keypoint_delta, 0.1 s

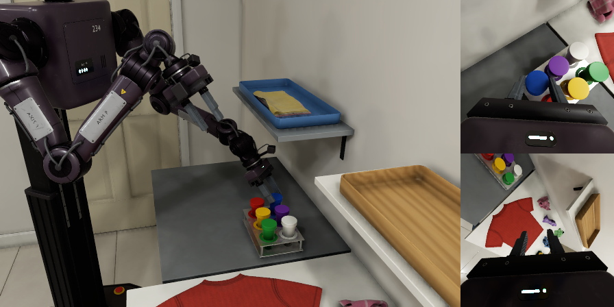R -49 315 871, 55 81 -21, 76 -59 -28, 40. L 147 684 1138, 54 79 -29, -47 0 -88, 48. Base. Camera 797, 0 42 91, 100 1 0

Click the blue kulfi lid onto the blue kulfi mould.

R500500500500500500500500500 L500501500502500505497500495 B500500500
